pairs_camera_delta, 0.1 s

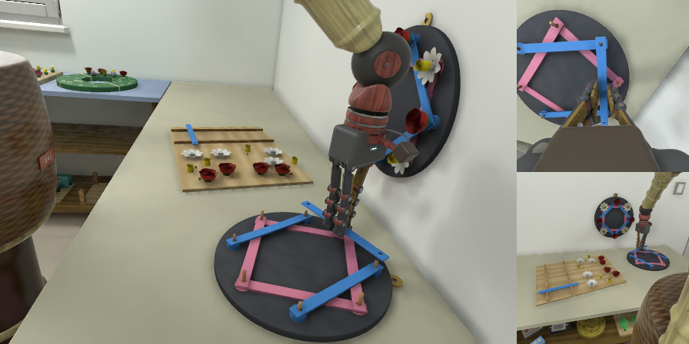R 151 88 585, -10 90 42, 81 -17 55, 17. Base. Camera 1161, 10 -90 -42

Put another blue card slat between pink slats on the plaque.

position x=+0 y=+2 z=+3 rotation rx=-0.1 ry=-0.1 rz=-0.3 grip=-5 | base forward=+0 left=+0 turn_left=+0.0
